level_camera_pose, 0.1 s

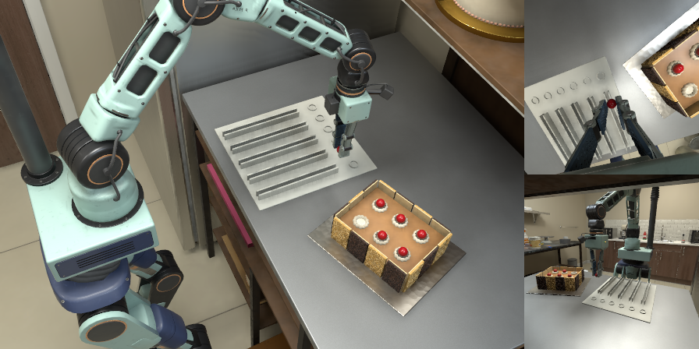R 195 1022 948, 0 100 1, 33 1 -95, 20. Base. Camera 1140, 0 77 64, 100 -1 0
R549755487500600501533501405020 B500500500

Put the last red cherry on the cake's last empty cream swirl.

R552754472500600500522500403020
